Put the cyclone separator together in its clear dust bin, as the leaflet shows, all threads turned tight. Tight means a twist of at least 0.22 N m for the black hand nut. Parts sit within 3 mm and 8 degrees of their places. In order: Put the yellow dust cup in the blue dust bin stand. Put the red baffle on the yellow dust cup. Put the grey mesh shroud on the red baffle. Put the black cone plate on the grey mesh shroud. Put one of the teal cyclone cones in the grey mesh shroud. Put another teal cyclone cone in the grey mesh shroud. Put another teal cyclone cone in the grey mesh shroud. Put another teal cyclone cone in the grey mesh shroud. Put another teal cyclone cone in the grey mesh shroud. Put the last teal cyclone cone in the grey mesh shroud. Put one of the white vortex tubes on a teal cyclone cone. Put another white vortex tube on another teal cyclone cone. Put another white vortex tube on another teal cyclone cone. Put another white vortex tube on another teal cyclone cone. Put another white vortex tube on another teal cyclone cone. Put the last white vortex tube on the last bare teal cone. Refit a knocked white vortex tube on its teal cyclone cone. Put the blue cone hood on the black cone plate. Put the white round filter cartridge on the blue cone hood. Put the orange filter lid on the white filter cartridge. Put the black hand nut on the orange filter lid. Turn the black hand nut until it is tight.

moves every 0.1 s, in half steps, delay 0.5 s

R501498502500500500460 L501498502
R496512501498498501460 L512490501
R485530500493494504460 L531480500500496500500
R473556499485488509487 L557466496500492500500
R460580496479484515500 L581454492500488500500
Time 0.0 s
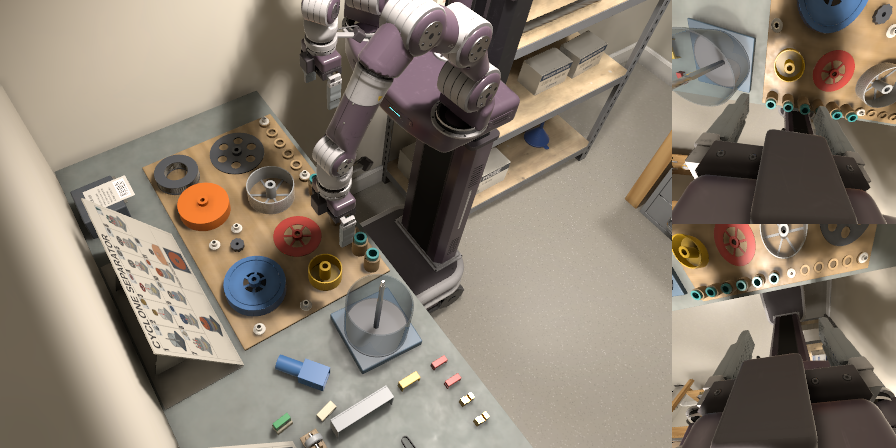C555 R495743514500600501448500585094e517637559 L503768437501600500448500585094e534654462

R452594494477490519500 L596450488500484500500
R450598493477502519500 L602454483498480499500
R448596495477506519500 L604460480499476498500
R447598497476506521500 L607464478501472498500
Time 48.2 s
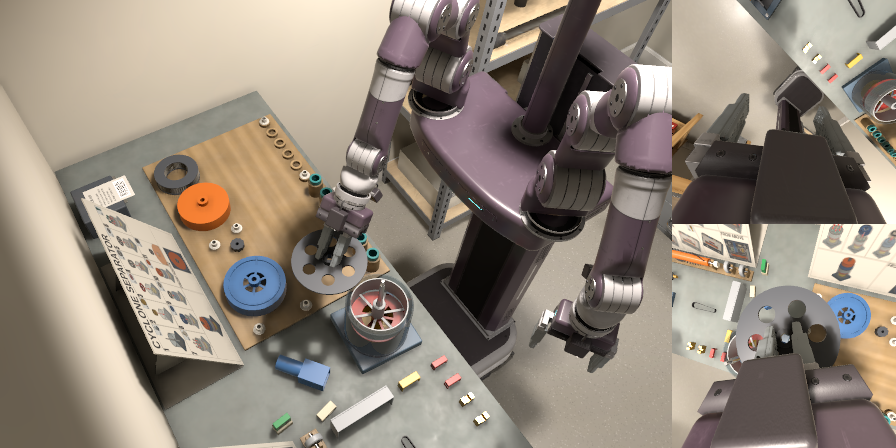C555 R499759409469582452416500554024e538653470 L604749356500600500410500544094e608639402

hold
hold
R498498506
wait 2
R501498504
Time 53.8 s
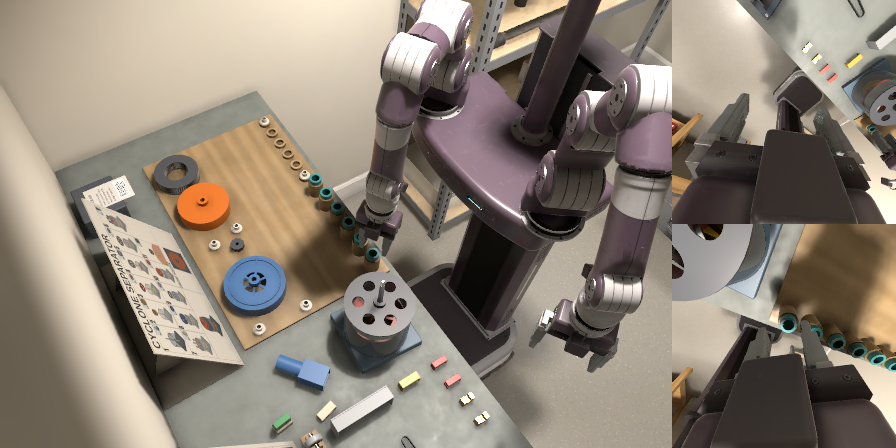C555 R527798443498600497409500542045e535671457 L604749356500600500410500544094e608639402

hold
R499518502
R501536502
R501546502e483542469 Le500502500
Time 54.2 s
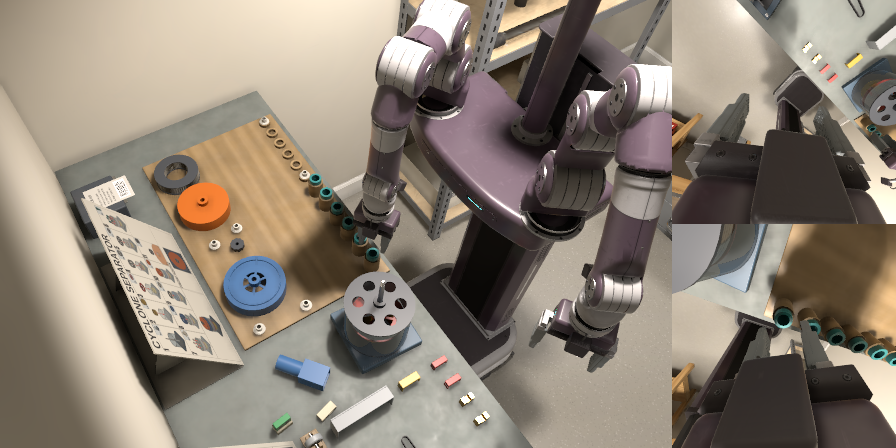C555 R526799446500600500410500544045e533673456 L604749356500600500410500544094e608639402

R501546502e481542468
R499538502e486536476
R499522502e490522483 Le501500498
R501508504
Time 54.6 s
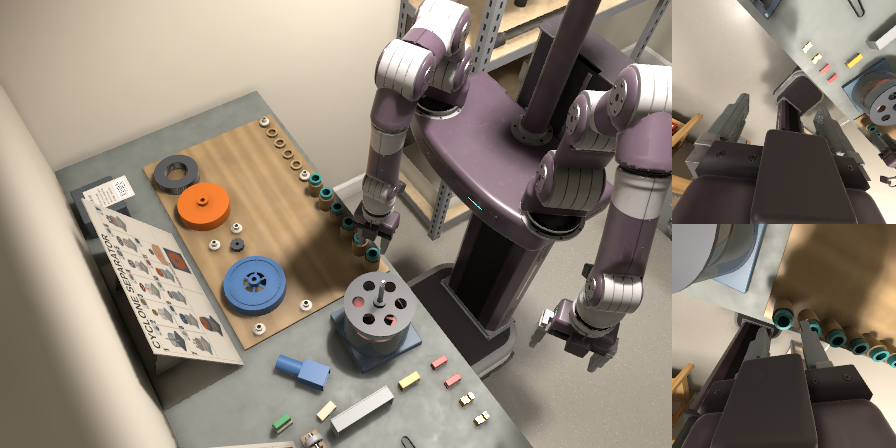C555 R526802446500600500410500544045e532674456 L604749356500600500410500544094e608639402

hold
hold
R499500502500500500460
R499500502500500500460
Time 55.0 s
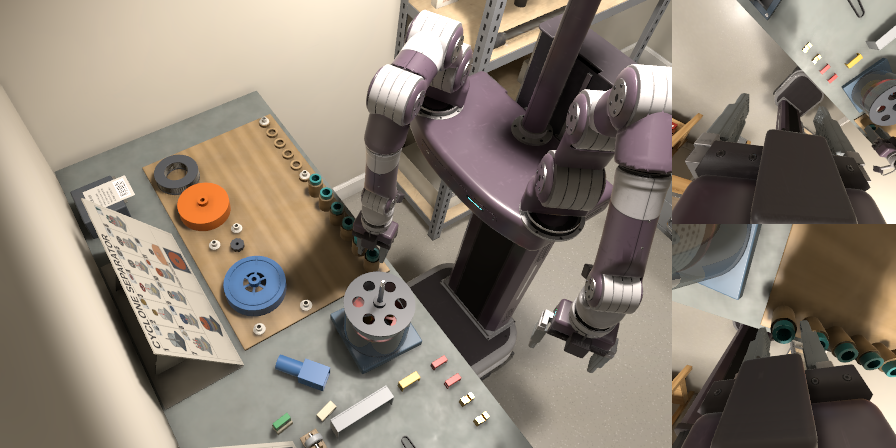C555 R526811445500600500410500544045e529683450 L604749356500600500410500544094e608639402

R499498502500500500460
R501498502
hold
R501500502500500500468
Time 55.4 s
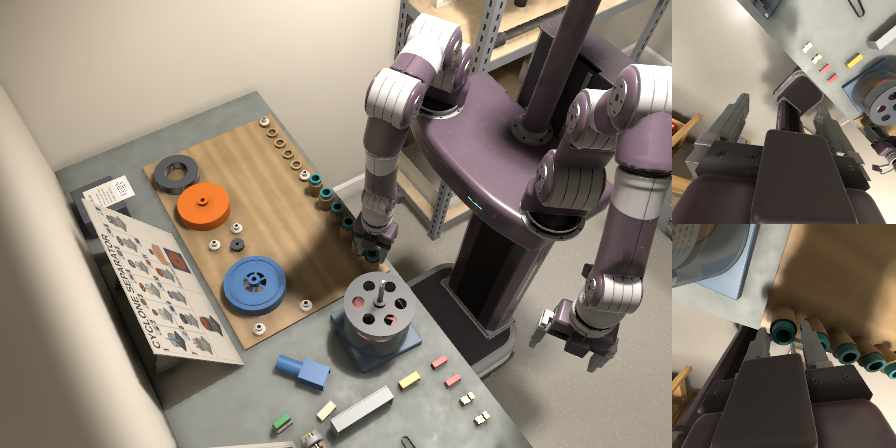C555 R527811446500600500410500544045e528684449 L604749356500600500410500544094e608639402

R499496502
R499480502
R499456502
R501426502500502500500
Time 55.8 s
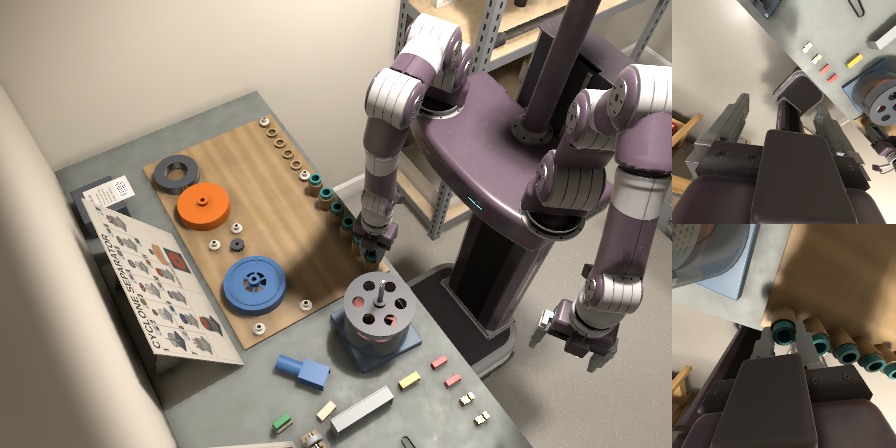C555 R527811446500600500410500544031e528684449 L604749356500600500410500544094e608639402

R502404501500504500500
R506396493500500500500
R511400480500496500500
R524418457502488499500
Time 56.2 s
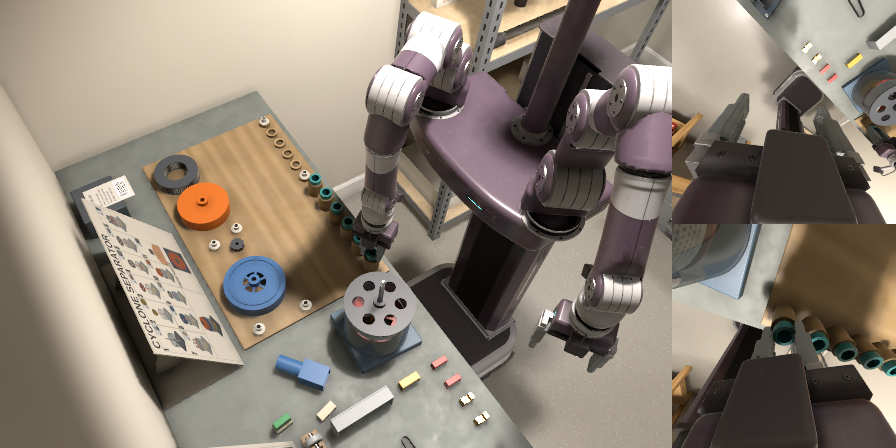C555 R526809446500600500410500544031e529682449 L604749356500600500410500544094e608639402

R536434433502480499500
R544450417501476498500
R546460411499474498500
R546464409499476498500
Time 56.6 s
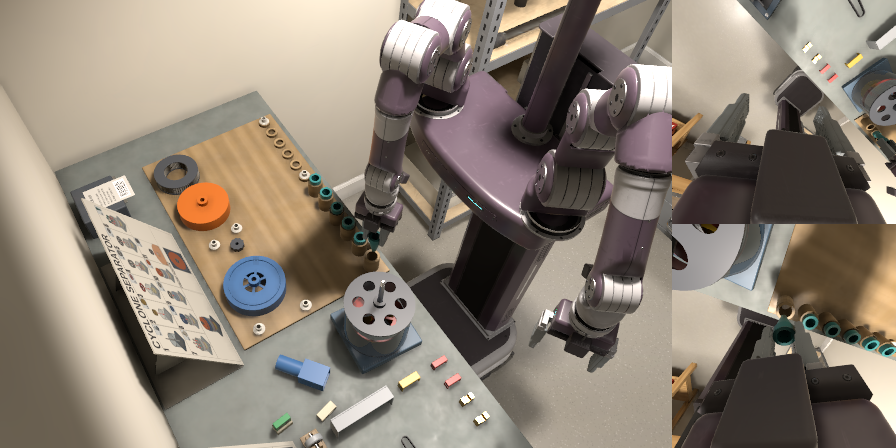C555 R527789444499600499410500544031e534665457 L604749356500600500410500544094e608639402

R546464411498480499500
R546464409498482499500
R541466407498484499500
R519476410
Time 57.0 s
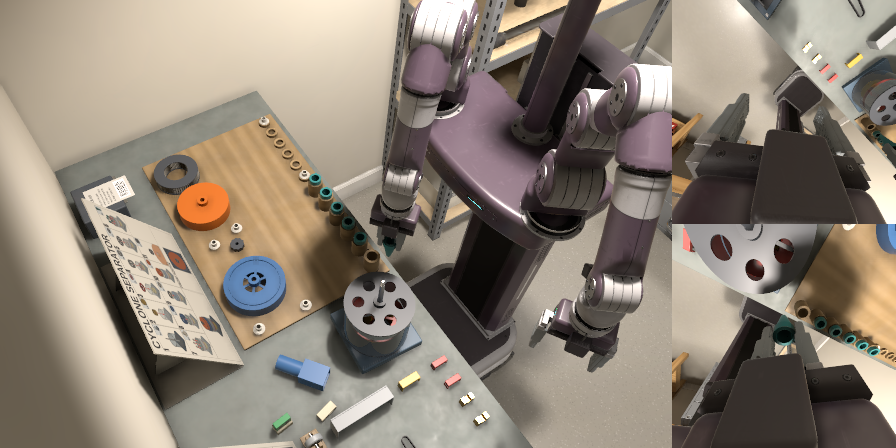C555 R535776429499600501405499531031e544656459 L604749356500600500410500544094e608639402

R493488417
R459506436499508498500
R434522458498516499500
R436528475498516501500
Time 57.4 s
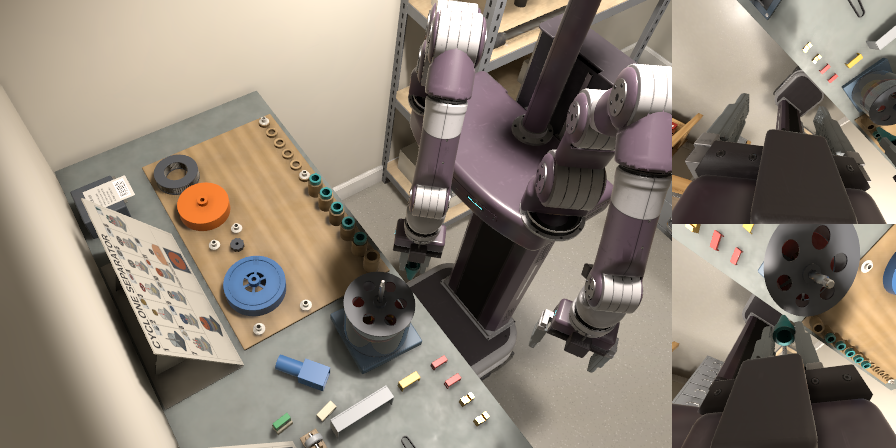C555 R544769410499600500401499517031e552656454 L604749356500600500410500544094e608639402

R454526486499510502500
R475522493
R490520499
R498514501
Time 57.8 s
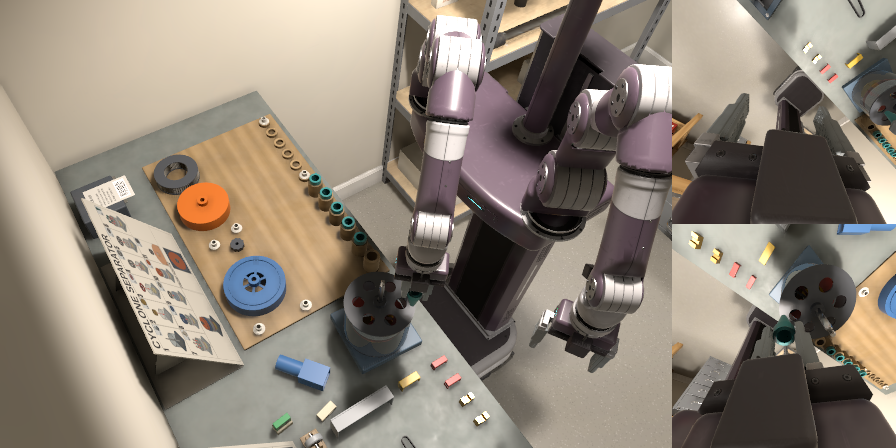C555 R540768394500600501402500518031e551663446 L604749356500600500410500544094e608639402

R499506502498500499500
hold
hold
hold
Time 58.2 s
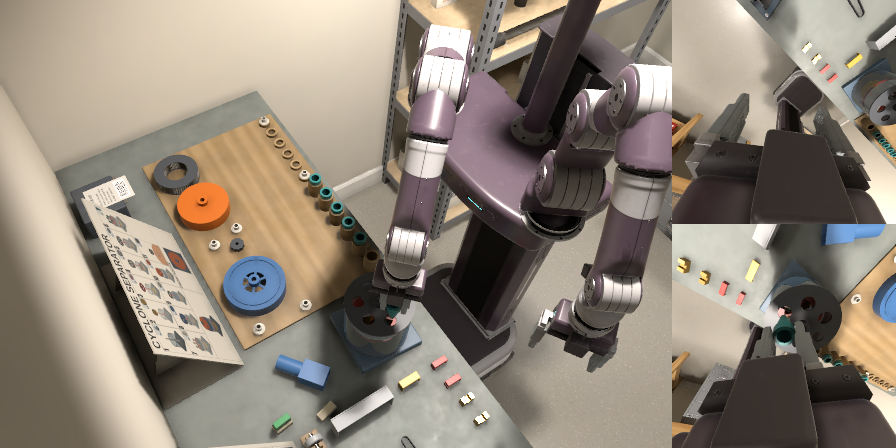C555 R532773391500600501403500524031e546670442 L604749356500600500410500544094e608639402

hold
R501512504
R501526504
R499540504
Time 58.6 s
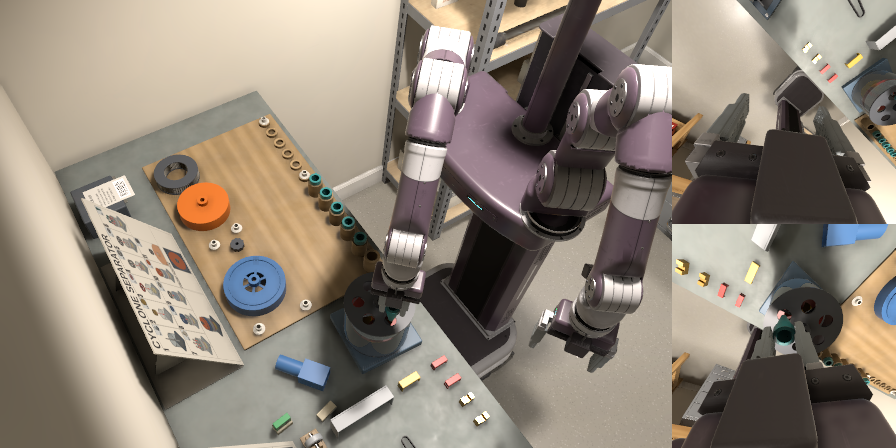C555 R532775391500600500403500524031e545671442 L604749356500600500410500544094e608639402

R499548504
R499540502
R501528502
R501520502
R501516504
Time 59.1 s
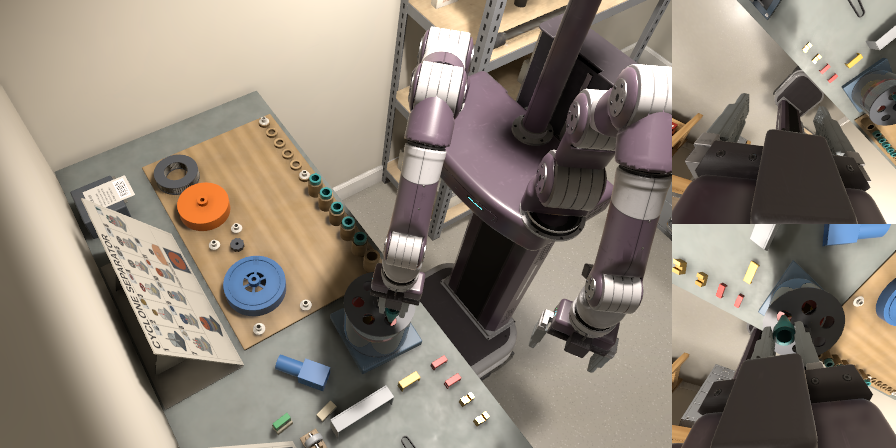C555 R532778391500600500403500524031e545673441 L604749356500600500410500544094e608639402

R501508504
hold
hold
R501500502500500500510
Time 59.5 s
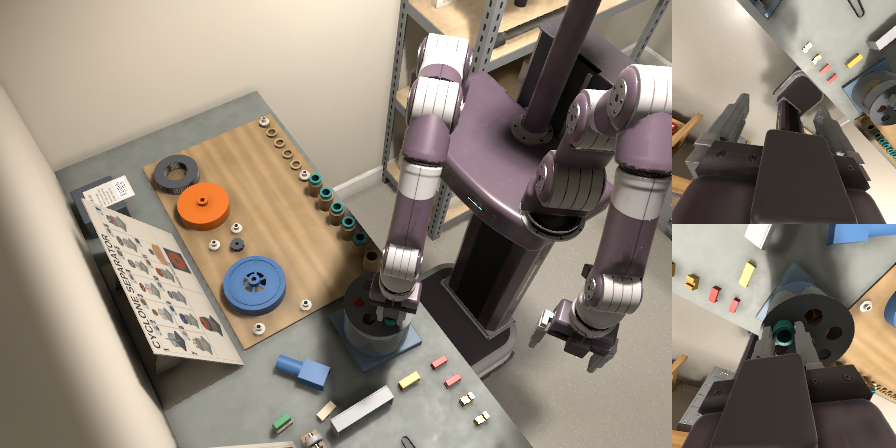C555 R532787391500600500403500524031e544678438 L604749356500600500410500544094e608639402

R501500502500500500506
hold
hold
R499486502
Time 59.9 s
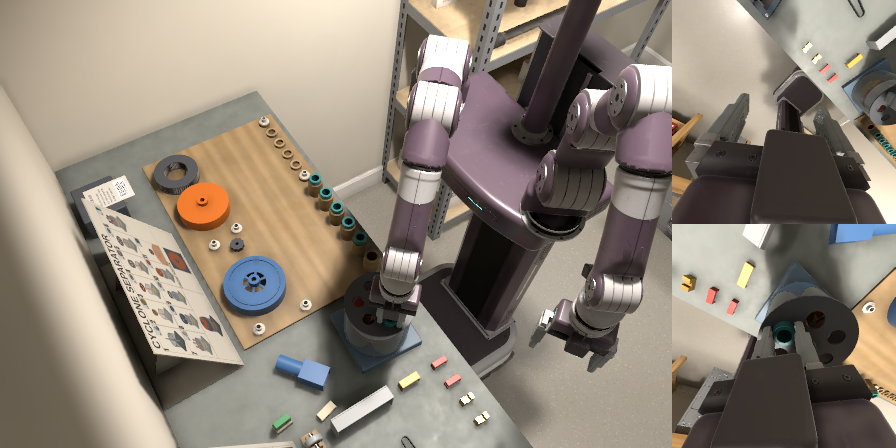C555 R532789391500600500403500524031e544680438 L604749356500600500410500544094e608639402

R499466502
R501440502
R501412504
R501396504
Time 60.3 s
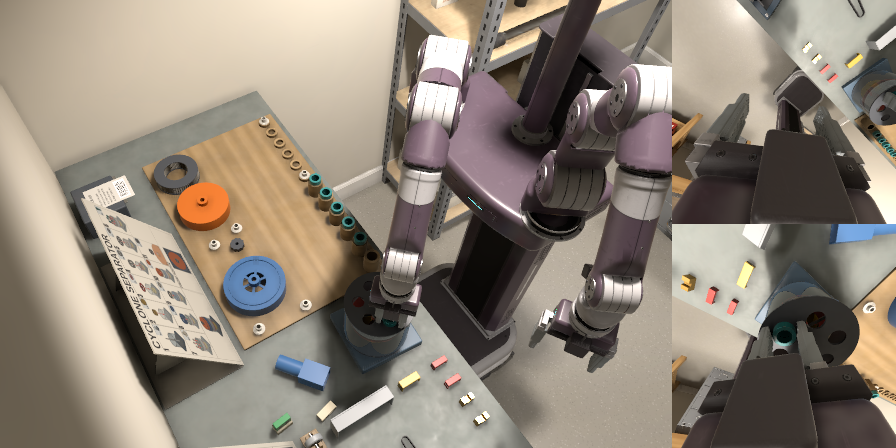C555 R532789391500600500403500524037e544680437 L604749356500600500410500544094e608639402

R500390508
R496410522502502501500
R493442544502504501500
R489484567502508499508
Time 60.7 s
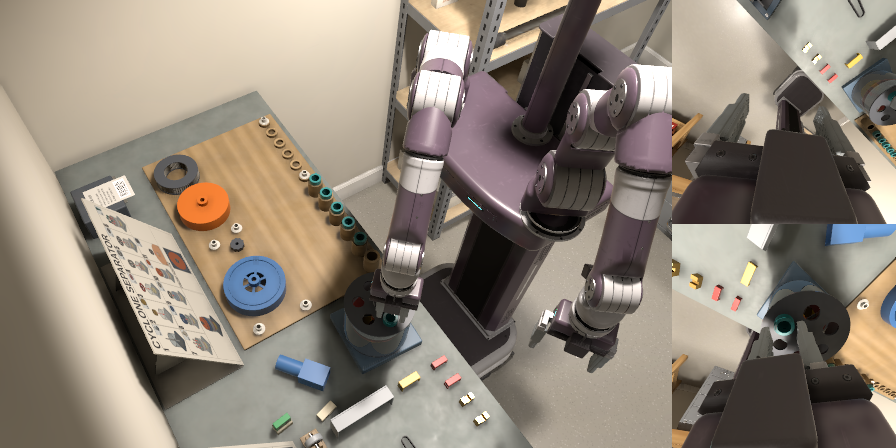C555 R532780391500600500403500524037e545675440 L604749356500600500410500544094e608639402

R484520585501510498500
R484544593500512500500
R484556595502514501500
R485560591502514501500
